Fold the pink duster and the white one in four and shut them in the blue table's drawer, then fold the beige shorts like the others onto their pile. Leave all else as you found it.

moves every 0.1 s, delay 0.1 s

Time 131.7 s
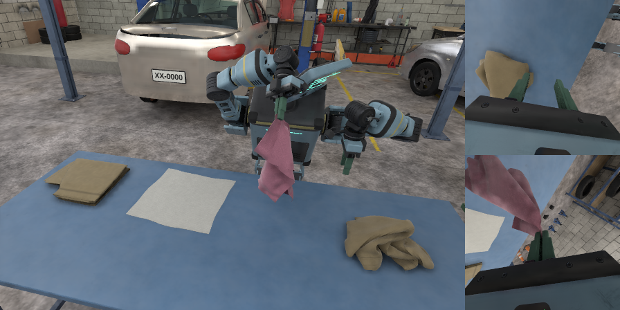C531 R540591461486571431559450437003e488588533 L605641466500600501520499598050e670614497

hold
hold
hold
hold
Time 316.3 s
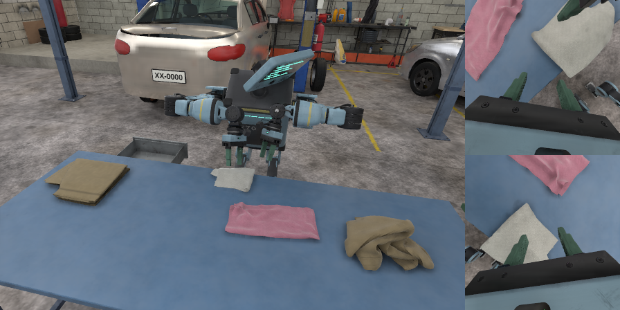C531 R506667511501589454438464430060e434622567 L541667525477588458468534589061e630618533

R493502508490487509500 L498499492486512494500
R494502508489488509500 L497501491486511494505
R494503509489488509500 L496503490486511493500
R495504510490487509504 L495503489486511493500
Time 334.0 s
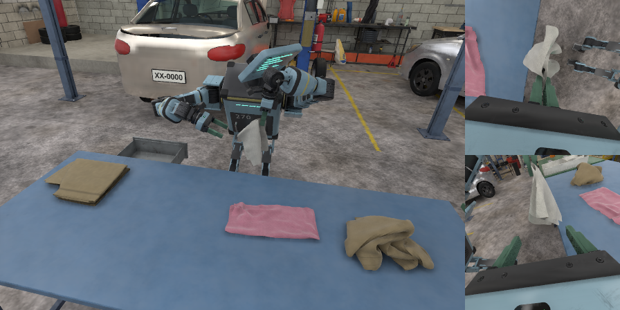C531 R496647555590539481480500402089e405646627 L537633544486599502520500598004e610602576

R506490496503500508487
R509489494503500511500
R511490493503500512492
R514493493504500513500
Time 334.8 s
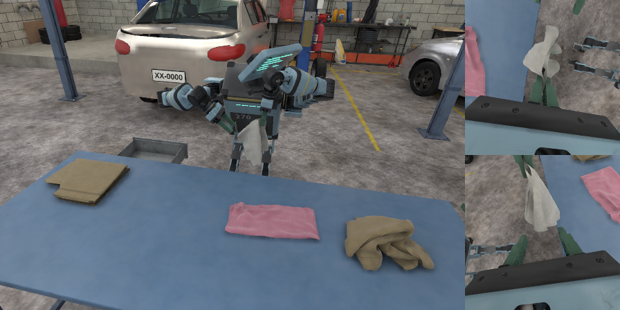C531 R507642550570570486480500402056e419628612 L537633544486599502520500598004e610602576

R520510494502500507500
R519517495
R517521495e508504492
R513518497
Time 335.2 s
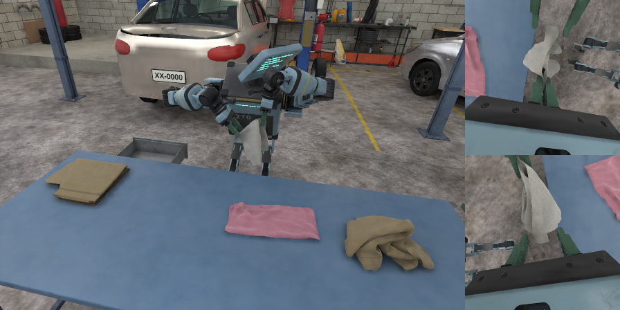C531 R515647548566574487480501402056e424626608 L537633544486599502520500598004e610602576

R508511498499500500497
R504506500
R501501500
hold
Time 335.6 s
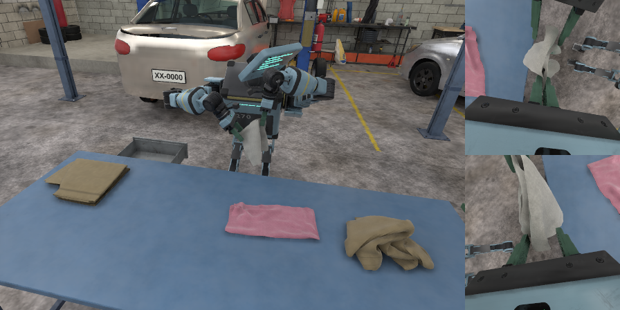C531 R518651548566574487480500402053e426628606 L537633544486599502520500598004e610602576

R500499500500500500477
R500500500
hold
hold
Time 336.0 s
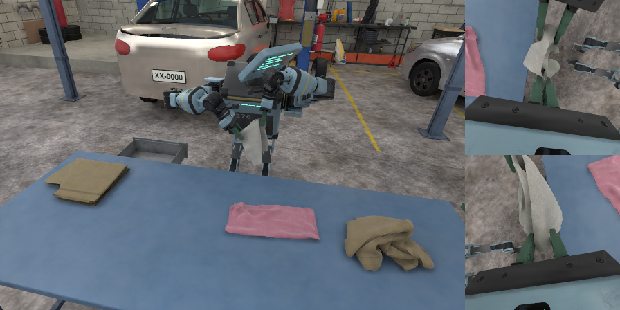C531 R518651548566574487480500402030e426628606 L537633544486599502520500598004e610601576

hold
hold
hold
hold
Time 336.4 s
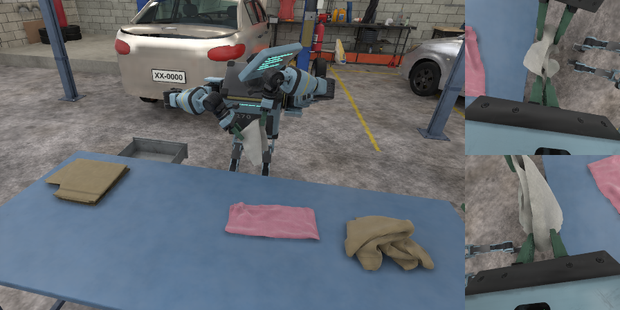C531 R518651548566574487480500402030e426628606 L537633544486599502520500598004e610601576

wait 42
R500500500500500500490
R500500500500500500490
R500500500500500500490
R500500500500500500490
R500500500500500500493
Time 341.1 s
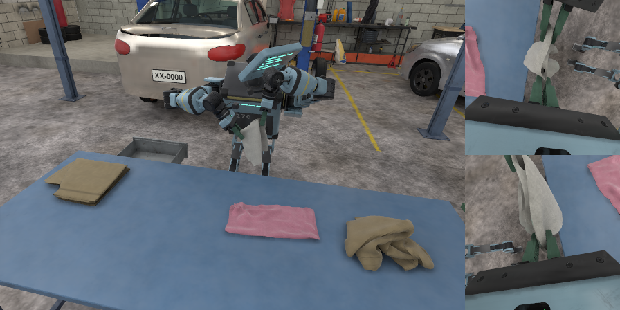C531 R518651548566574487480500402010e426628606 L537633544486599502520500598004e610601576

R500500500500500500495
hold
hold
hold
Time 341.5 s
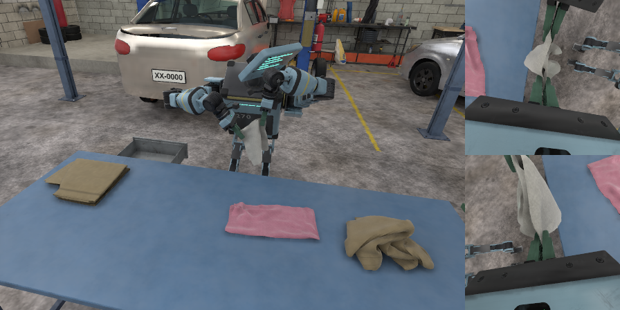C531 R518651548566574487480500402003e426628606 L537633544486599502520500598004e610601576

hold
hold
hold
hold
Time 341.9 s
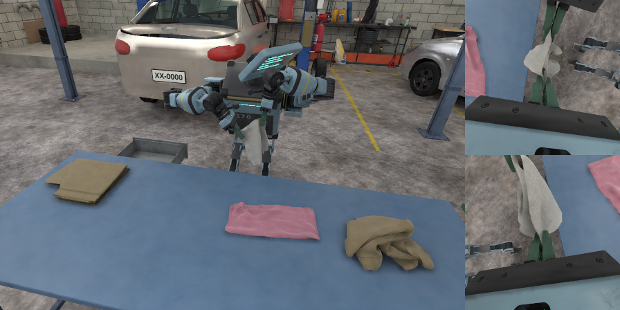C531 R518651548566574487480500402003e426628606 L537633544486599502520500598004e610601576

hold
hold
hold
hold
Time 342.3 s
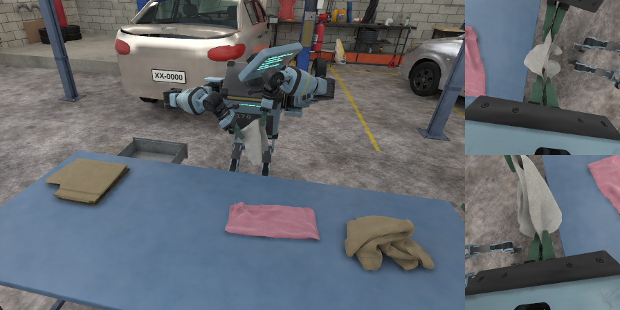C531 R518651548566574487480500402003e426628606 L537633544486599502520500598004e610601576

hold
hold
hold
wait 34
R495497501501500503500 L500500501500500500521
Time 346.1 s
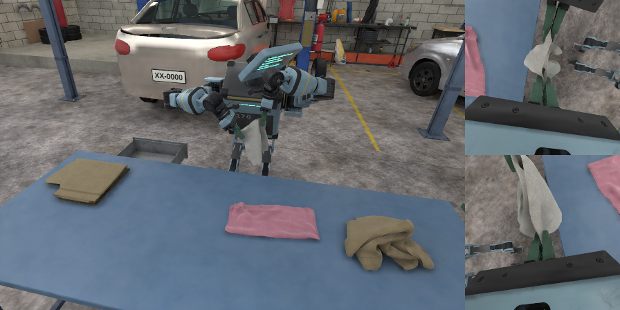C531 R518651548566574487480500402003e426628606 L537633544486599502520500598004e610601576

R490494503502500507500 L500500501500500500540
R488492504502500508500 L500499500501500500540
R489493504502500507500 L501499500501500500532
R492495502502500505500 L502499499500500501500
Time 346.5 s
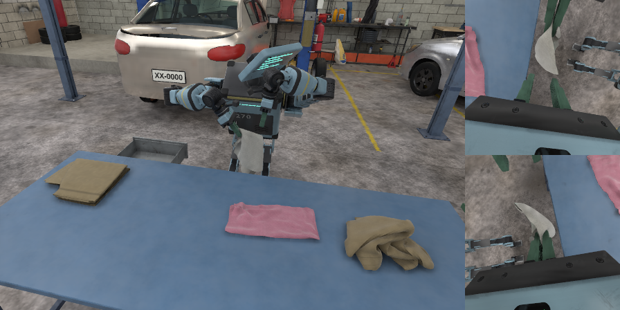C531 R514649549559580488480500402003e427624607 L537633544486599503520500598041e610601576

R497497501501500503500 L506497498500500502506
R499496501501500503500 L512494497501500504500
R499494502501500504500 L517492496502500506504
R499493502501500505500 L522492494502500508500
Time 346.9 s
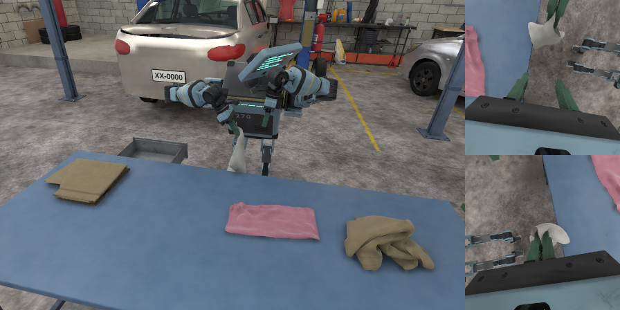C531 R512647549553584489480500402003e428620607 L542631543481598504520500598058e616603576

R499492502502500506500 L524493494503500510503
R499490502502500507500 L524494494503500511500
R499490502502500507500 L522498494503500511500
R499490502502500507500 L520503496503500511500
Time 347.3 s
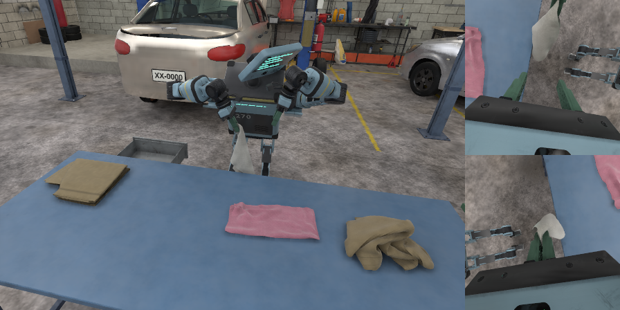C531 R511643550545589491480500402003e432615606 L552628541465594507520500598061e629608578

R498490503502500507500 L520507497503500511504e529517506
R499489503501500507500e511485500 L520512498503500511500e530518508
R499488503501500507500 L519516500503500511500e531522509
R499487503502500507500 L517520501503500511500e530522510
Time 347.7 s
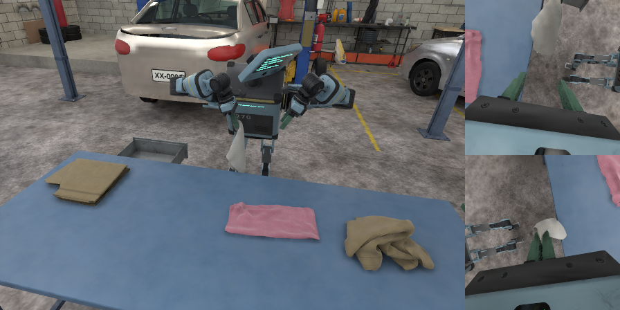C531 R511639551537593492480500402003e436611606 L560632540452587510520500598065e638614580

R500489503502500507500 L516523502503500511504e528525510
R501488502502500506500 L513524502503500511500e526526511
R502487502502500506500 L510524503503500511500e523522512
R504487502502500507500 L507524504503500511500
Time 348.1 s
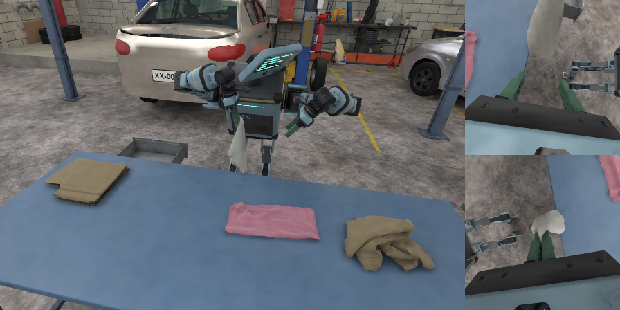C531 R511634552527596495480500402003e441605606 L566642542438577512520500598069e650625585

R506486501502500507500 L504523505503500511504
R508486501502500507500 L501524505503500511500
R509486501501500507500 L499525505503500511500
R510486501501500507500 L499526505504500511500
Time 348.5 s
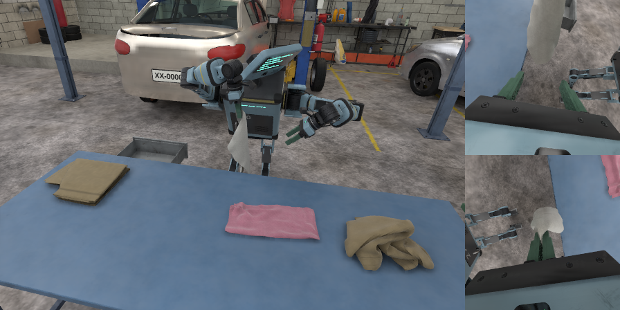C531 R513628553517599497480500402003e450600605 L567653544426566515520500598073e657634591

R511485502502500507500 L499527505503500511504
R511485502502500507500 L499529505503500511500
R510486502501500506500 L500530505503499512500e509515510
R511486502501500505500 L499531505503500511500
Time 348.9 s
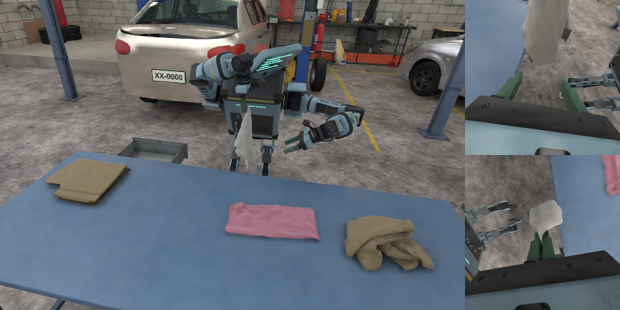C531 R519621554506600499480500402003e464595605 L566667546415549518520500598077e662643596

R511486502501500504500 L499530505503500510503
R511488502501500503500 L499528504503500509500
R509491501500500502500 L500522503502499507500
R506494501 L499514502501500505500
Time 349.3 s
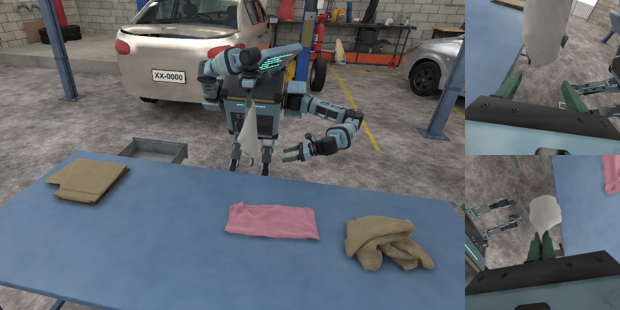C531 R523616555501600500480500402003e472593606 L566677548409538519520500598080e663649597

R503496501500500501500 L499509502500500503500
hold
R500499500
hold
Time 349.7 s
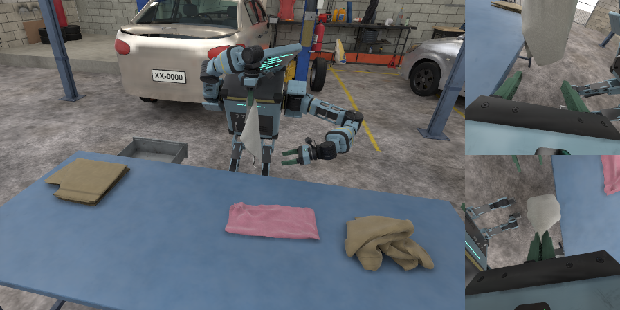C531 R524614556500600500480500402003e475592606 L566681548408534519520500598080e664651598

hold
hold
hold
hold
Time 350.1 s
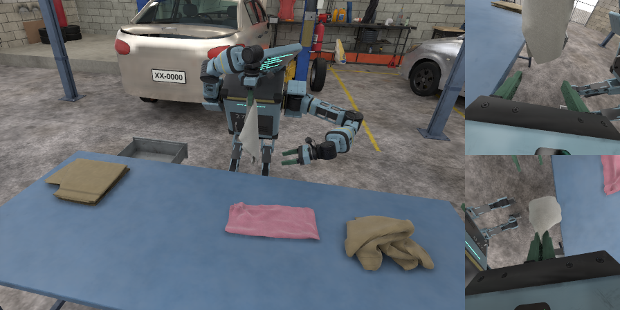C531 R524614556500600500480500402003e475592606 L566681548408535519520500598080e664651598

hold
hold
hold
hold
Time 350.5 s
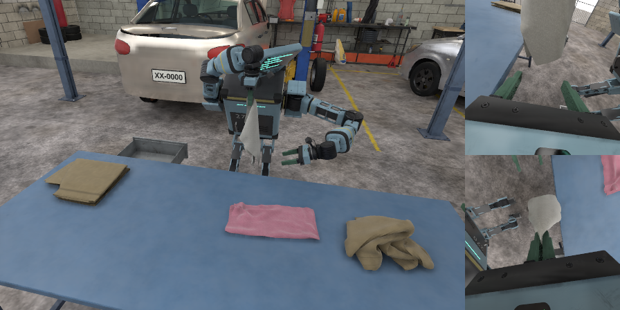C531 R524614556500600500480500402003e475592606 L566680548408535519520500598080e664651598

hold
hold
hold
hold
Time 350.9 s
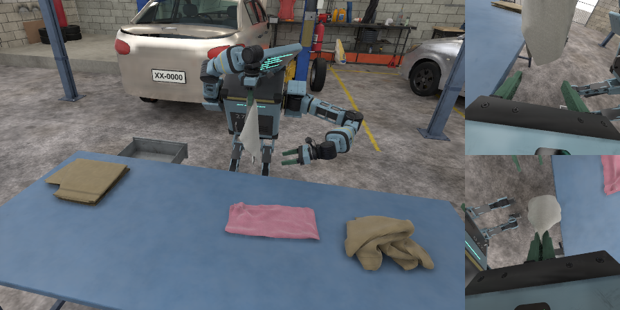C531 R524614556500600500480500402003e475592606 L566680548408535519520500598080e664651598

hold
hold
hold
hold
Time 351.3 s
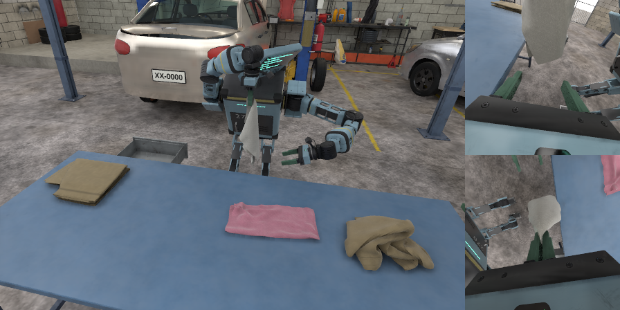C531 R524614556500600500480500402003e475592606 L566680548408535519520500598080e664651598

hold
hold
hold
hold
hold
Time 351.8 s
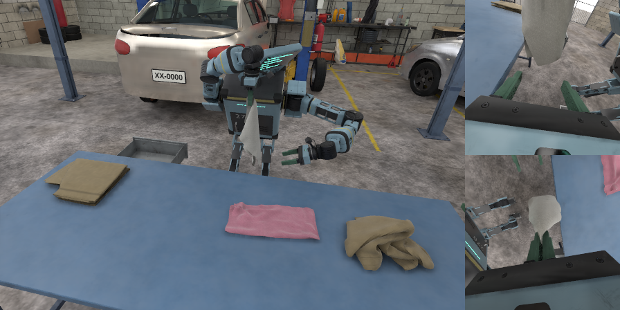C531 R524614556500600500480500402003e475592606 L566680548408535519520500598080e664651598

hold
hold
hold
hold
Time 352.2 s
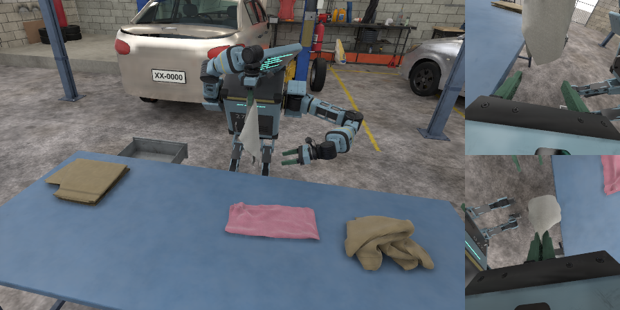C531 R524614556500600500480500402003e475592606 L566680548408535519520500598080e664651598

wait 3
R500500500500501500500
R500500500500504500500 L501499500
R500501500500507500500 L502498500
R499501500500510500500 L502496499500500500503
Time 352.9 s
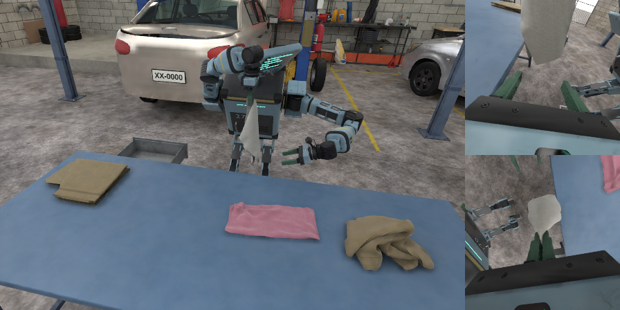C531 R524614555500600500476500403003e475592606 L566680548408535519520500598080e664651598

R498501500500514500500 L503495499
R498501500500517500500 L504494499
R498502500500519500500 L504494499
R498502500500520500500 L503493499
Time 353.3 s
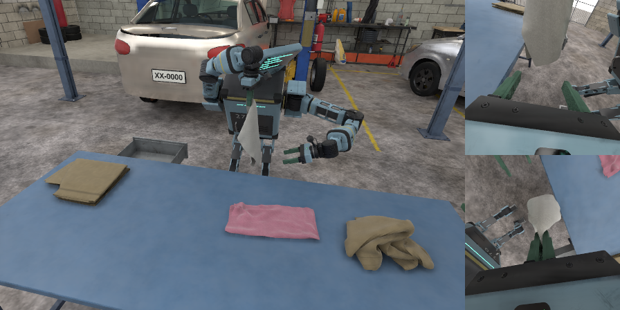C531 R523615555500600500452500412003e474591607 L568678548408535519520500598083e664650599

R498502500500519500500 L502493499
R498501500500519500500 L503494499500500501503
R498501500500519500500 L503494499
R498502500500519500500 L502494499
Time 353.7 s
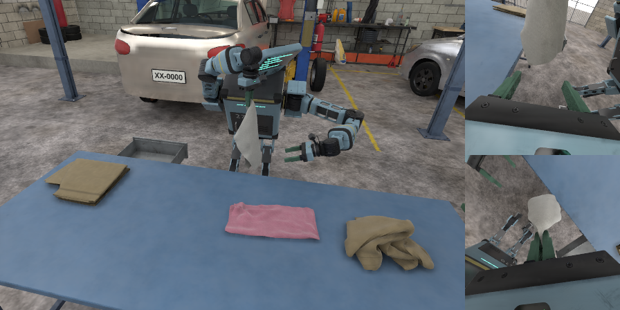C531 R522616555500600500429500430003e473591607 L569675548408534519520500598083e665650599

R498502500500519500500e499496504 L502493499
R498501500500519500500 L502493499500500499504e500494499
R499501500500519500500 L502493499
R498502500500520500500 L502494499500500500500
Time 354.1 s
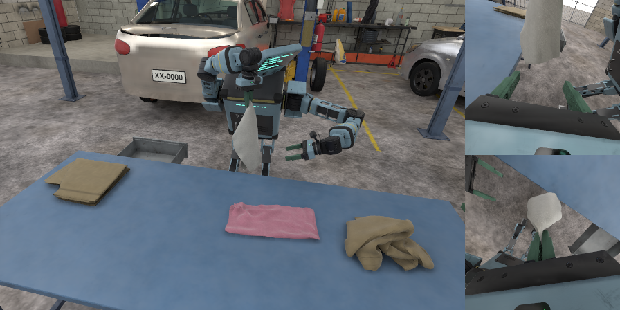C531 R521617555500600500411500454003e473589608 L570672547408535519520500598087e665648599

R498502500500520499500 L502495499
R498501499500519499500 L501493499
R498501499500519500500 L501493500
R499501500500519500500 L501494500500500500503
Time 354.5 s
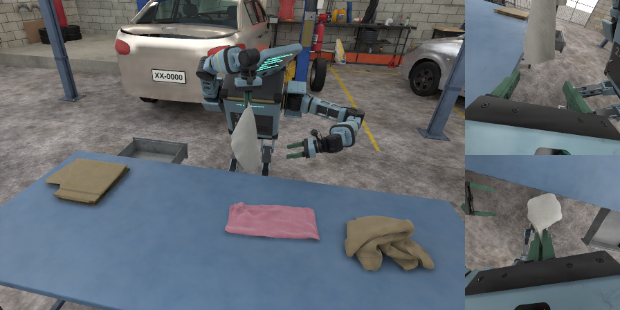C531 R520617555500600500402500482003e471589609 L570669547408534519520500598087e665647600

R499502501500519500500 L501494500
R498502500500519500500 L500493499
R498502499500519500500 L500493499
R499501500501519500500 L500494500
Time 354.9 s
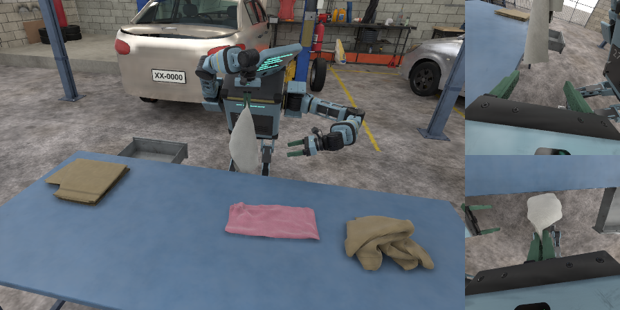C531 R520618555500600499401500510003e471588610 L570666547408534519520500598090e665647600

R499501500501520500500 L500494500
R499502500500519500500 L500494500500500500503
R499502500500519500500 L499493500
R498501500500519500500 L499493500
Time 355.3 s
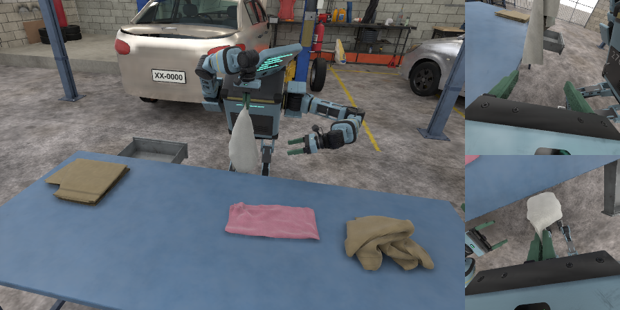C531 R519619555500600500406500535003e471587610 L571664547408534519520500598093e665646600

R499501499500519500500 L499494500
R499502500500520500500 L499494500
R499502500500519501500 L498494500
R498501500500519500500 L498493500500500500503
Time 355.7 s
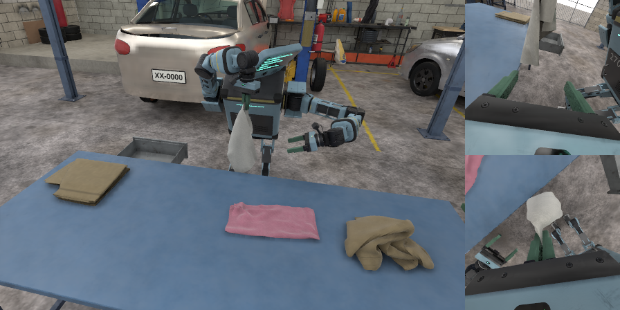C531 R519620555500600500421500561003e470587611 L570661547408534519520500598093e665646599

R499501500500519500500e498501499 L498493500
R498502499500520500500 L498494500
R499502499500520500500 L497494500
R499501500500519500500 L497493500
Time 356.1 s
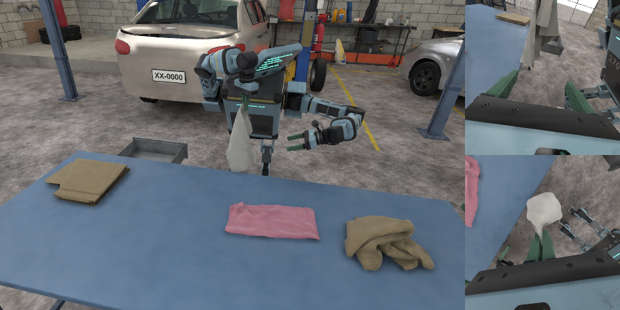C531 R518620555500600500442500581003e470586611 L569658547408534519520500598096e665645599

R499501500500519500500 L497493501
R498502500500519500500e497502498 L497494501500500500503
R499502500500519500500 L497494501
R499502500501519500500 L496494500
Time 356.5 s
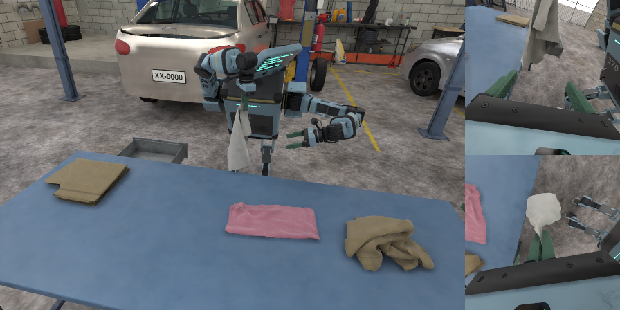C531 R518621554500600500471500596003e469586611 L568655547408534518520500598099e664644598

R499501500501519500500e499502499 L496493500
R499501500500518500500 L497494500
R499502499500515500500e497503498 L497495501
R500501500500512500500 L497496501
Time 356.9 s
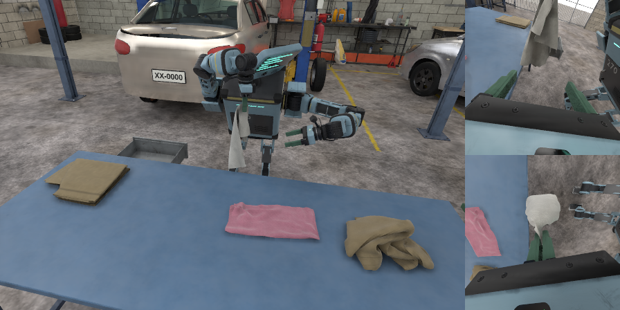C531 R517622554500600500495500600003e469587611 L566653547408534519520500598099e664644597

R500501500500509500500 L498497500
R500500500500505500500 L499498500
R500500500500502500500
hold
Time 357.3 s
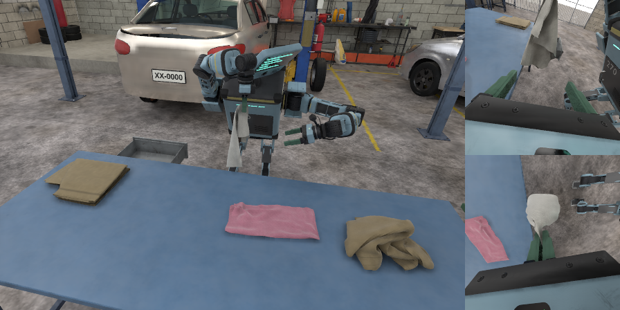C531 R517622554500600500506500600003e468587611 L565652547408534519520500598099e663643597

hold
hold
hold
hold
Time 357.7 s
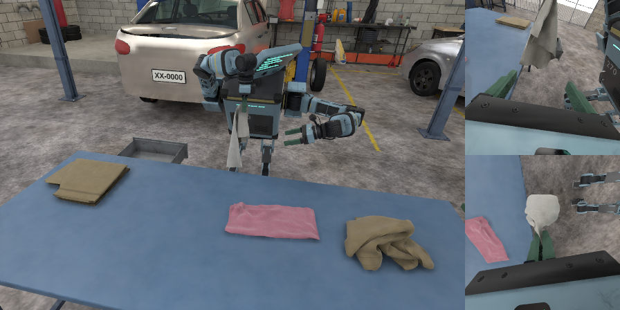C531 R517622554500600500506500600003e468587611 L565652547408534519520500598099e663643597

hold
hold
hold
hold
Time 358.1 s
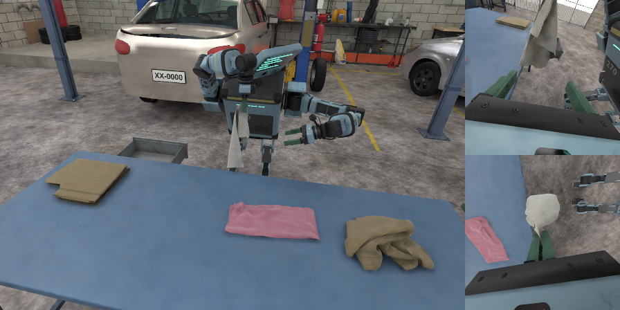C531 R517622554500600500506500600003e468587611 L565652547408534519520500598099e663643597

hold
hold
hold
hold
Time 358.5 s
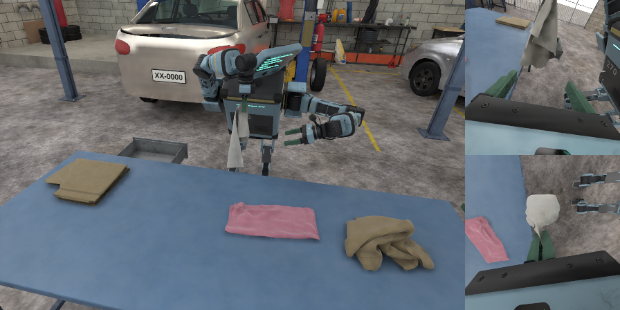C531 R517622554500600500506500600003e468587611 L565652547408534519520500598099e663643597

hold
hold
hold
hold
